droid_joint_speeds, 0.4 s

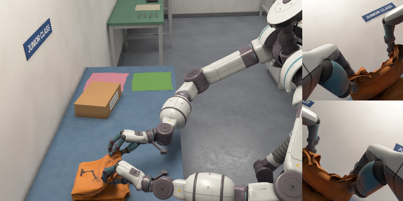R joints 88 6 -86 74 -33 -55 99, 915 255 934, 79 20 -58, 56 14 81, 1, tips 21 40 155, 30 62 155, 6 60 155. L joints 57 53 -37 82 21 6 39, 914 414 930, 77 -25 -59, -56 18 -81, 3, tips 22 -40 154, 28 -65 155, 6 -63 154. Torso joints 454. Base. Camera 687 1425 1892, 3 -86 -51, -100 -2 -4

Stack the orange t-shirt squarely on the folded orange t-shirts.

[-0.06, 0.00, -0.08, -0.03, -0.21, -0.03, 0.18, 1.00, -0.001, 0.001, 0.002, 0.000, 0.000, 0.000, 0.000, 0.000, 0.000, -0.23, -0.10, 0.24, 0.00, -0.04, 0.11, -0.14, 1.00, 0.000, 0.000, 0.000, 0.000, 0.000, 0.000, 0.000, 0.000, 0.000, 0.000, 0.000, 0.000, 0.000]
